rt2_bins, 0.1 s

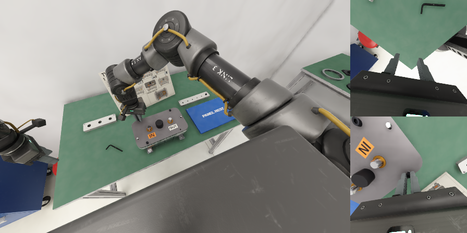R 530 22 117, 0 -1 -100, 44 90 -1, 11. L 430 380 192, 0 -1 -100, -85 -53 0, 48. Base. Camera 117 -27 666, 52 -22 -82, -38 -92 0

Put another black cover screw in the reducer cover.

0 128 128 126 128 128 128 255 128 128 128 128 128 128 145 128 128 128
